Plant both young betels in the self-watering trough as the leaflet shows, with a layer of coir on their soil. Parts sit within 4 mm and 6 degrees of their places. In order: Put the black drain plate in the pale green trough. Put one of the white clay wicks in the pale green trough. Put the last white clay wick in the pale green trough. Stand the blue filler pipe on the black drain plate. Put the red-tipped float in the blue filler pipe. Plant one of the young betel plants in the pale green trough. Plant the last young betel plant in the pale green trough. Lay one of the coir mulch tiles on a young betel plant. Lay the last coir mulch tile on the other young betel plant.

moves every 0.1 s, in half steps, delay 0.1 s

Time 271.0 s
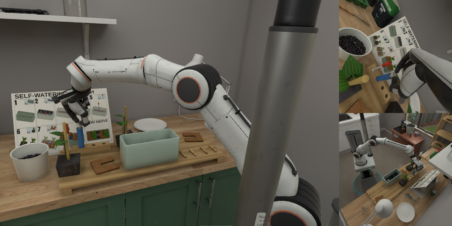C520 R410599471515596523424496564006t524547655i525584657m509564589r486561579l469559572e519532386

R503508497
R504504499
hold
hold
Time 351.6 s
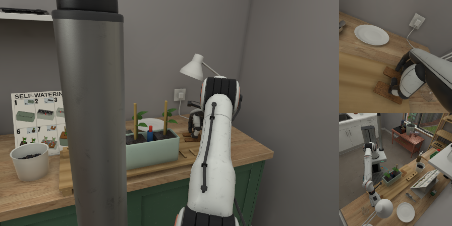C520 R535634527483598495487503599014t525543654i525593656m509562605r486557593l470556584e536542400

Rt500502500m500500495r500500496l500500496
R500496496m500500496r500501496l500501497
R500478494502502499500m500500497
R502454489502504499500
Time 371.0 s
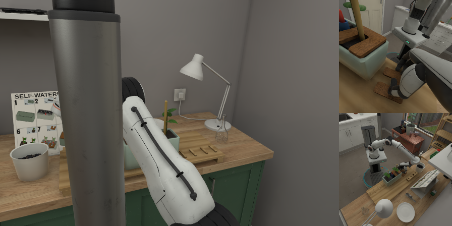C520 R443634442525595521555504417016t525540654i525593656m509562606r486557594l470556585e472542382

Rt499502500
Rt499503501
hold
Rt499503500
hold
Rt499499499i500498499m500500499
Rt500500499i501496499m500500497r500500497l501500497
Rm500499495r500500496l501500496
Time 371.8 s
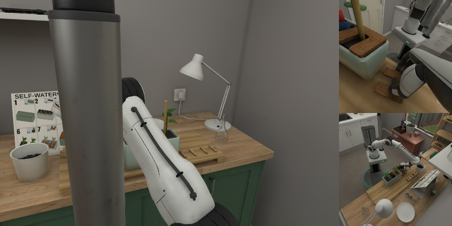C520 R443634442525595520555503416013t525544654i524595656m509562605r486557594l470556585e472542382

R503500497t500502500m500500495r500500496
R504482494m500500495r500500496l500501497
R504462488500496500500l500501497
R504452464500482500500t500503499i500497499m500501496r500501497l500501497
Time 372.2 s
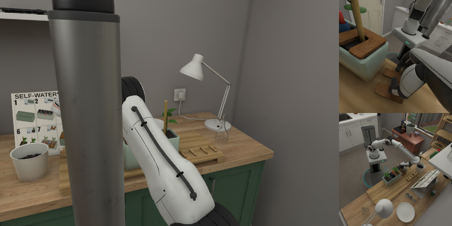C520 R443632441525595520555503417012t525544654i525593656m509562599r486557589l470556580e472541382

R506458436500466500500t500504499i500496499m500500496r500501496l501501497
R515462418499454498500t500505498m500500496r500501496l501501497
R526464416499446498500i501495499m500500496r500501496l500501497
R550464433499444498500t501507498i501494498m500501497l500501497
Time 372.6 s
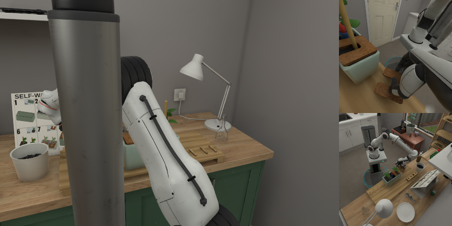C520 R445623428518595527576504436012t525544654i524593656m509562594r486558584l470558576e477527369

R575460455499446498500m500501497r499501497
R595462480499450498500m500501498r499502498l500501498
R606464497499454496500
R610464504499456496500m500501499r500502498
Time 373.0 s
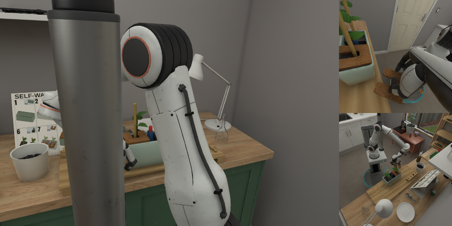C520 R461616420505594533596505472012t525544655i524593657m509563590r486559581l469559573e495511349

R609464507499456496500
R610464510500458496500
R609466517501458497500
R605470532501462497500
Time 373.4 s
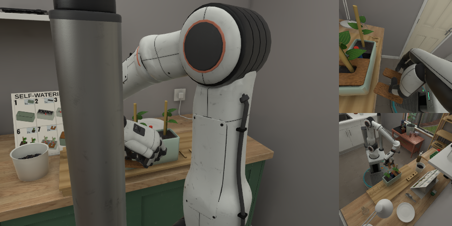C520 R484608423494594532600504506013t525544655i524593657m509564589r486561580l469559572e518505331

R598474547500468496500
R588480566500474496500
R578484578503480497500
R569486583503484497500
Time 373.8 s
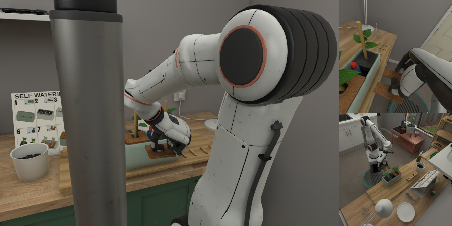C520 R504604434486595529595505531013t525544655i524593657m509564589r486561580l469559572e528506316

R560488582503486497500
R538492569503492497500
R513496553505496496500
R499498532
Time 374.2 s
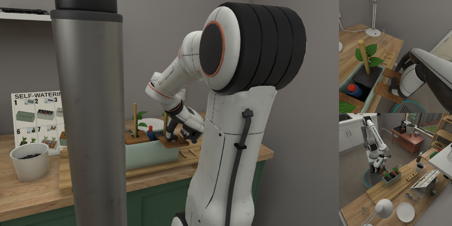C520 R514602451484595528592504540013t525544655i524593657m509564589r486561580l469559572e523505321

R500500511504502499500
Rt501506497i501495498
R502498499t500504498i500497499
Rt500503498i500498499m500499501r500500501l501500501
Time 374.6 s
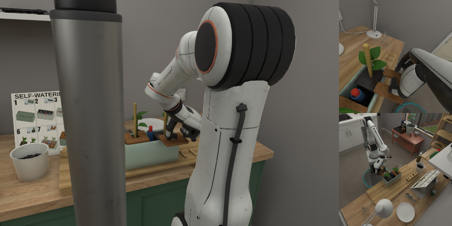C520 R514602453485594529592503540013t525544655i524593657m509564589r486561580l469559572e522505325

R495500510m500499502r500500502l501499502
R490504525m500499503r500499502
R485506533r500499502l501499502
R485504533
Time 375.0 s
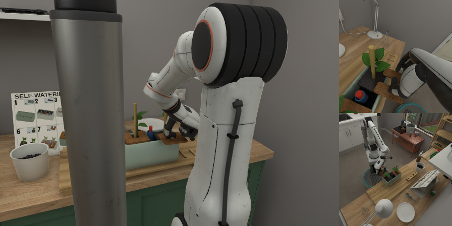C520 R512602457485594529592502540012t525544654i524593657m509563592r486560582l469558574e521504328

R488502530i500497499m500500501
R489504528
R494508517
R498510505
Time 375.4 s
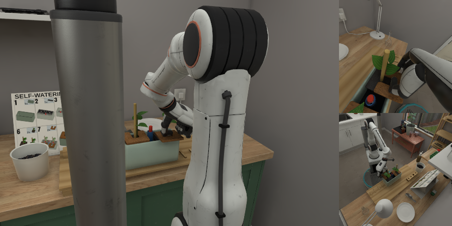C520 R510603463485594529592502540012t525544654i524593657m509563593r486559583l470558575e519505336

R502508499
hold
hold
hold
R499500496
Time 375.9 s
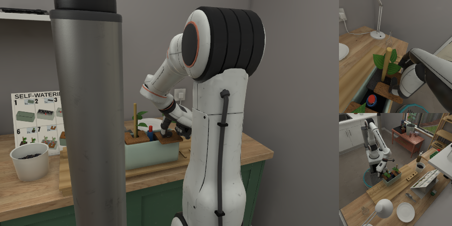C520 R509605464485594530592502540013t525544654i524593656m509563593r486559583l470558575e518505337

R497500497
R497500497
R499500498501502502500
hold
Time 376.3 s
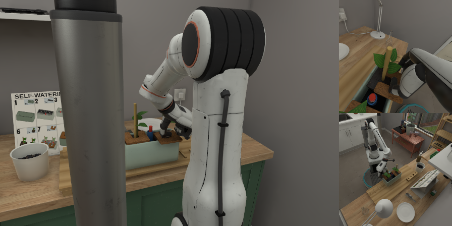C520 R509605464485594530592502540013t525544654i524593656m509563593r486559583l470558575e518505337

R502500499500500500500
Rt501504499i501496499m500500499r499501499
Rt500503499i500497499l500500499
Rt500501500i500499500r500500499l500500499
Rt500499500i500501500m500500501r501499500l501500500
Ri500502500m500500501l500500501
Rt500497500i500503500
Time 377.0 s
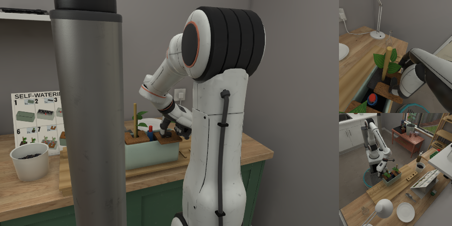C520 R509605464485594530592502539013t525544655i524593656m509563593r486559582l470558574e518505337

Rt500497500i500503500
Rt499494500m500499505r499499503l500500502
Rm500499508l500500504
Rm500500508r500499508l501498507
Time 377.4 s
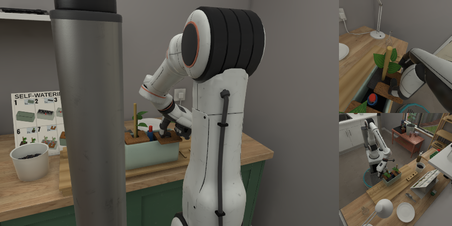C520 R509605464485594530592502539018t525540654i524596656m509563594r486559583l469558576e518505337

Rm500500506r500499507
Rr500499506l501498504
R501496497
Rr500500501
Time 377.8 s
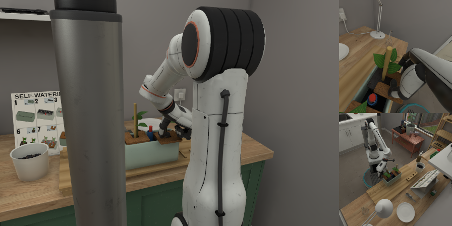C520 R509605464485594530592502539021t524537654i524596656m509562604r486557592l470555583e518505337

R502496499m500500501l500500501
R500494500r500500501
R502488499
R502482499m500500501
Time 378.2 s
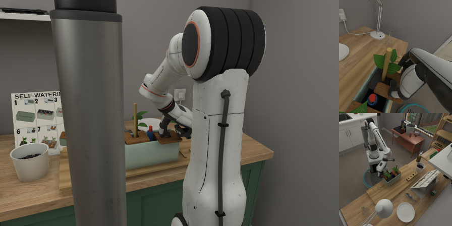C520 R509604464485594530592502539021t524537655i524596656m509562605r486557593l469555584e518505337

R502484499
R501488497
hold
hold
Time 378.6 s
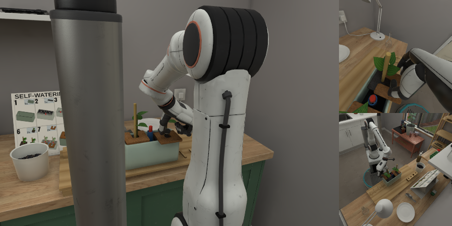C520 R509601464485594530592502539021t524537655i524596656m509562605r486557594l469555584e519505335

hold
R501494485505500502500t499497500i499503500
R502488471510500505500t498492506i498508506
R503486463514502503500t495489514i497513516
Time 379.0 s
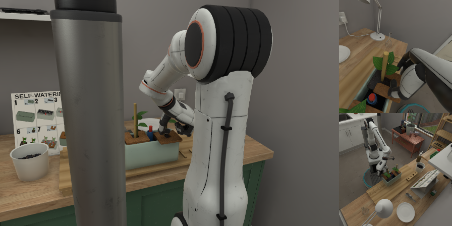C520 R508601462484593532592502539024t524535655i524598657m509562605r486557594l469555584e519505333

R502486459515502505500t498486519i499510518
R497492458519500506500t501483515i499515513
R492500462522500507500t501483508i500517506
R490506474517502506500t501486502i500516502
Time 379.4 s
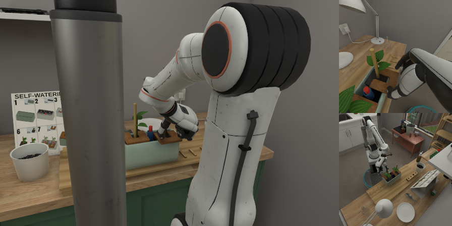C520 R508598454481587545592500539053t522515676i521617677m509562605r486557594l469555584e524505320

R493508488513502506500t499491500i500509500
R497506497t500495500
R499502498
R500498500500500500500t500499500
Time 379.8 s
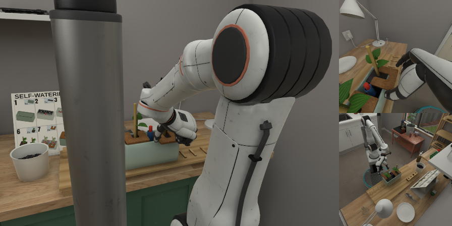C520 R506599452478583552593500538071t522504677i521630678m509562605r486557594l469555584e526506315

hold
R502500499
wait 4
R500500500
R499508503
R500516504
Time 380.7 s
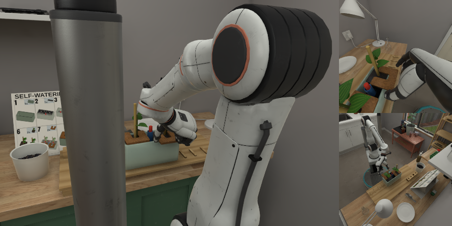C520 R506599452479583552593500538071t521503677i521630678m509562605r486557594l469555584e526506315

R500518504
R499514503
R500508500
hold
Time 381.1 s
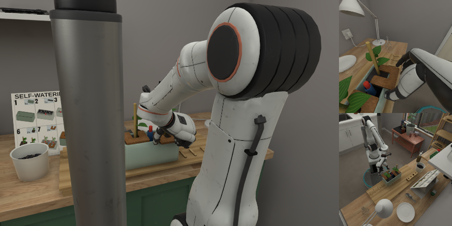C520 R506603453479583552593500538071t521503677i521630678m509562605r486557594l469555584e525505318

R502500499
hold
Rt500502500i500497500
Rt500504500i500494500
Rt500504500i500494500
Rt500504500i500494500
